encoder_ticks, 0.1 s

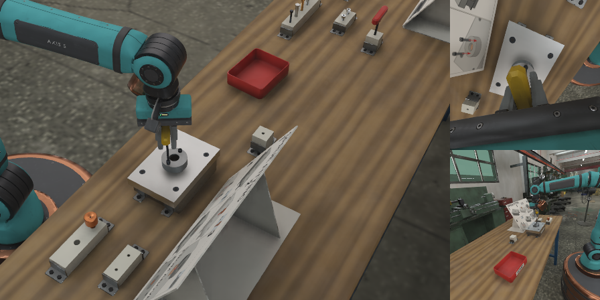R joints -38 -7 103 0 84 -110, 474 320 153, 0 0 -100, -53 -85 0, 17. Camera 1228 -81 1041, -55 41 -73, 58 82 2
1618,1966,3217,2047,3006,795,17

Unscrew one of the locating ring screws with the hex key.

1616,1970,3215,2048,3011,400,1
